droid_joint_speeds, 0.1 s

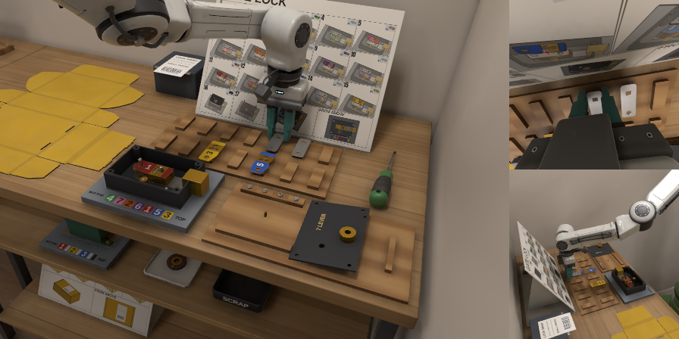R joints -25 54 70 44 -52 -77 -22, 911 -36 877, 0 0 -100, 7 -100 0, 25. Torso joints 609. Base. Camera 155 -299 1368, 74 31 -60, 41 -91 4

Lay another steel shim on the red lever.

[-0.07, 0.00, 0.02, 0.11, 0.01, -0.06, -0.03, 1.00, 0.000, 0.000, 0.000, 0.00]
